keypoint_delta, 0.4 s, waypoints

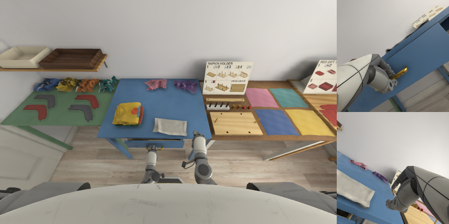R 161 676 291, 2 76 65, 11 -64 76, 21, tips 14 25 134, 16 77 135, 7 47 80, -11 43 71. L -102 891 275, 0 74 67, -1 67 -74, 0, tips 18 -48 131, 21 -61 135, 7 -59 134, -12 -64 131. Base. Head 0 54. Camera 1577, 0 81 58, 100 0 0

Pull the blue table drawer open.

R500500499499502497500496504t500500500i501500500m500500500r500501499 L500496467500499501500499501t503470483i501520491m499509495r500506498 B500500500
